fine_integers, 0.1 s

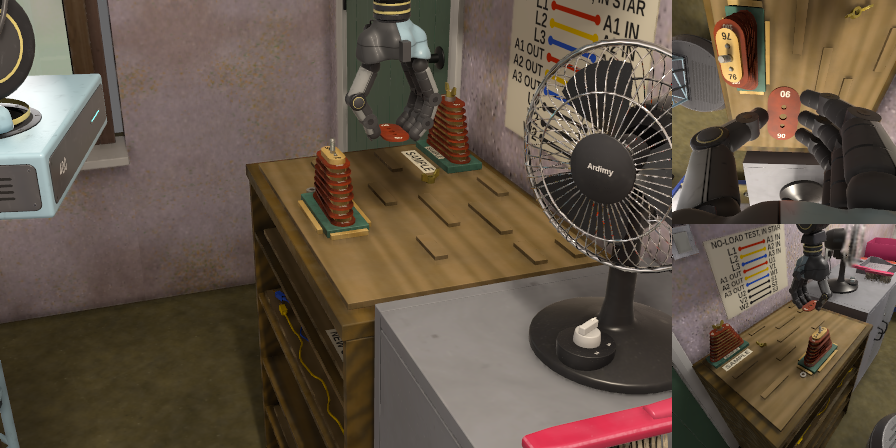R 625 314 197, 2 0 -100, 97 24 2, 40, tips 0 -34 176, 30 29 178, 0 30 178, -30 29 178. Camera 443 -1026 642, 6 90 -42, 100 -7 -1
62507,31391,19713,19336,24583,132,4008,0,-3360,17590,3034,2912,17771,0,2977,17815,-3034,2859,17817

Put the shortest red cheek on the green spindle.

57658,33752,20325,19248,24706,12,2540,0,-2942,17503,3034,2737,17824,0,2659,17734,-3034,2798,17809
